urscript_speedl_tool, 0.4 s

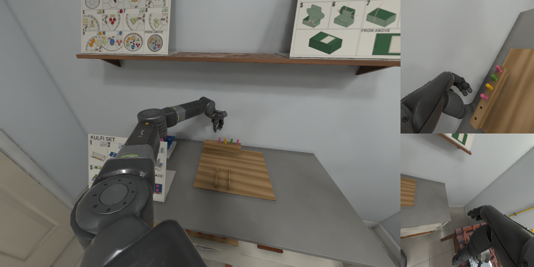R 427 74 -39, 0 100 0, 77 0 64, 96, tips 15 -12 123, 21 106 124, 4 106 125, -13 107 122, -28 104 102. L 109 475 713, 0 100 0, -65 0 -76, 23, tips 15 -28 125, 24 -66 126, 7 -66 125, -10 -40 66, -21 -39 60. Base. Head 50 35. Camera 662, 0 58 81, 100 0 0

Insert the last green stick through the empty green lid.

speedl(in_tool([-0.001, 0.001, 0.000, 0.00, 0.00, 0.00]), a=5) # right
rq_move(0) # right
set_thumb([0.000, 0.000, 0.000]) # right
set_index([0.000, 0.000, 0.000]) # right
set_middle([0.000, 0.000, 0.000]) # right
set_ring([0.000, 0.000, 0.000]) # right
set_little([0.000, 0.000, 0.000]) # right
speedl(in_tool([0.161, -0.104, 0.019, 0.01, 0.01, 0.18]), a=5) # left
rq_move(193) # left
set_thumb([0.000, 0.000, 0.000]) # left
set_index([0.000, 0.000, 0.000]) # left
set_middle([0.000, 0.000, 0.000]) # left
set_ring([0.000, 0.000, 0.000]) # left
set_little([0.000, 0.000, 0.000]) # left
set_base([0.000, 0.000, 0.000])
set_head([0.00, 0.00])
